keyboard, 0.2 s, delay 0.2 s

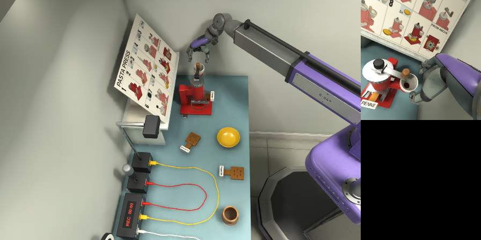R -25 976 938, -4 98 -21, -96 2 27, 67, tips 15 6 122, 24 89 123, 6 89 123, -9 31 78, -19 32 70. Base. Camera 1992, -10 85 52, 99 12 0

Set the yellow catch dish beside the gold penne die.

> d4 s1
